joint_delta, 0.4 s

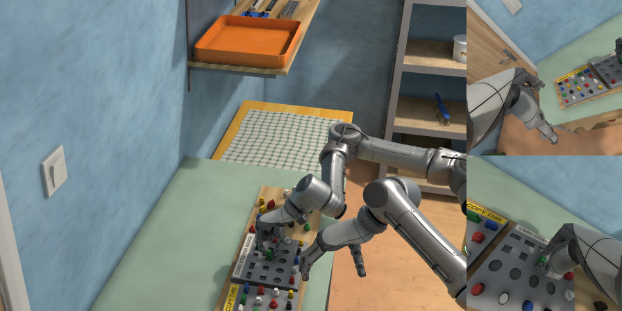R joints 80 49 -73 115 54 -87 103, 673 -91 49, 0 12 -99, 96 -29 -3, 4, tips 16 36 134, 18 63 135, 7 48 67, -11 46 60. L joints 105 82 -67 106 -88 85 -131, 550 246 278, 0 0 -100, -100 0 0, 104, tips 9 10 133, 25 -112 135, 6 -113 135, -11 -113 131. Torso joints 501. Base. Camera 751 1284 1164, 2 -86 -50, -100 -2 1

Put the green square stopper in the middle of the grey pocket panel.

R498502490510471502495496t501511496i502489496m500500500r500500500 B500500500
